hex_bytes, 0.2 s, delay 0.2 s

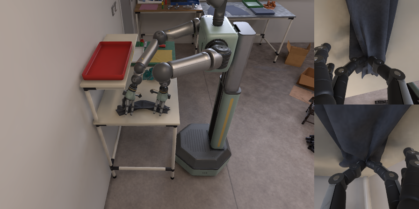R -264 1007 1090, -44 84 -31, 52 -5 -85, 0, tips 0 -11 145, 23 79 145, 0 5 148, -23 82 144. L 11 1005 1093, -9 100 4, 42 0 91, 0, tips 0 11 145, 23 -78 145, 0 -6 148, -23 -78 145. Base. Camera 1039, -2 67 74, 100 2 0

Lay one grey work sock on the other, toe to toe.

80C8197FD800800800E978006B284D8008DB77F8009C28828008C477E8027E47FF800800800E8680094D84D800722773800659873800722772800800800
